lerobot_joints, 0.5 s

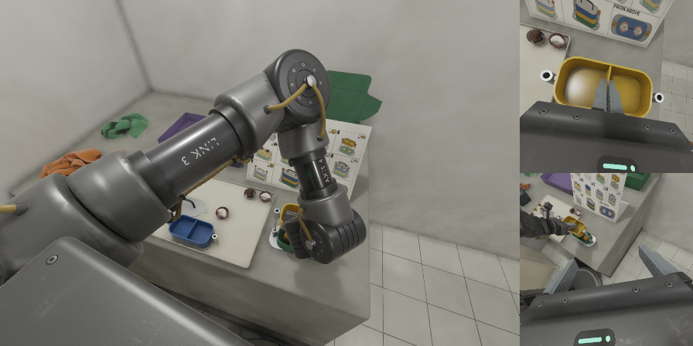R joints 110 81 -80 136 -63 17 -73, 433 -313 426, 45 55 -71, 77 -63 0, 110. L joints 101 -16 -134 117 -75 -37 55, 489 58 149, 65 8 -76, 12 -99 1, 2. Torso joints 834. Base. Camera 123 34 710, 62 29 -73, 43 -90 0
{"right_j1.pos": 110.4, "right_j2.pos": 80.9, "right_j3.pos": -79.6, "right_j4.pos": 135.6, "right_j5.pos": -62.6, "right_j6.pos": 16.6, "right_j7.pos": -72.7, "right_grip.pos": 100, "left_j1.pos": 101.2, "left_j2.pos": -16.3, "left_j3.pos": -134.5, "left_j4.pos": 116.7, "left_j5.pos": -74.7, "left_j6.pos": -37.3, "left_j7.pos": 55.2, "left_grip.pos": 2, "t1.pos": 833.6, "forward.pos": 0.0, "left.pos": 0.0, "turn_left.pos": 0.0}

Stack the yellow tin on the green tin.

{"right_j1.pos": 110.4, "right_j2.pos": 81.0, "right_j3.pos": -79.6, "right_j4.pos": 135.6, "right_j5.pos": -62.6, "right_j6.pos": 16.6, "right_j7.pos": -72.7, "right_grip.pos": 100, "left_j1.pos": 99.8, "left_j2.pos": -17.0, "left_j3.pos": -135.4, "left_j4.pos": 115.5, "left_j5.pos": -75.0, "left_j6.pos": -37.8, "left_j7.pos": 55.1, "left_grip.pos": 0, "t1.pos": 833.6, "forward.pos": 0.0, "left.pos": 0.0, "turn_left.pos": 0.0}
